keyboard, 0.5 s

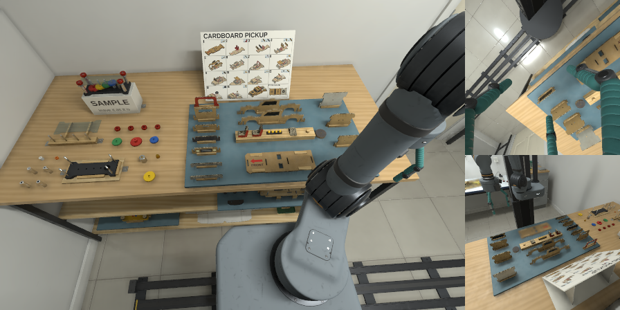R 427 563 341, 0 100 0, -100 0 -6, 128. Base. Camera 775, 0 84 54, 100 0 0

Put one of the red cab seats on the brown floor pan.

> a50 f2 w34 j1 x46
